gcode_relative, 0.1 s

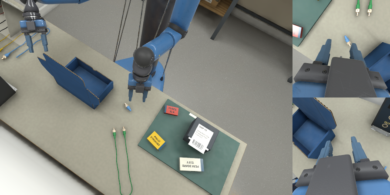R 544 -203 969, 49 61 -62, 77 -64 -2, 50. L 414 277 944, 24 17 -96, 63 -78 1, 51. Base. Camera 758 468 1754, -41 -18 -89, -62 77 13

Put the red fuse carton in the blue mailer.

T1 G91 G1 X0.0 Y0.0 Z0.0 A0.0 B-0.2 C0.1 S50.4
T2 G91 G1 X-9.5 Y13.9 Z-0.5 A-0.3 B0.0 C7.5 S52.0
